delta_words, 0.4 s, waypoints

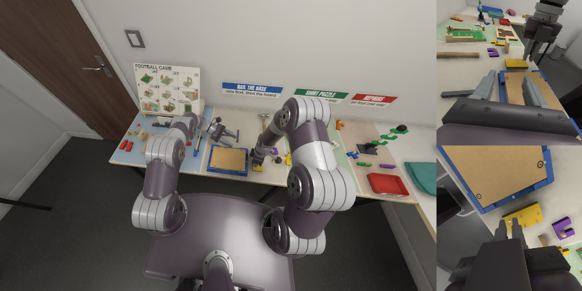R 206 736 357, -1 100 1, 38 -1 93, 15. L 83 700 484, 87 34 -35, -38 1 -93, 58. Base. Camera 801, 0 84 54, 100 0 0

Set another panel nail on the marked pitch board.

R right 2 down 34 near 3 tipaway 0 L down 1 tipaway 0 B500500500
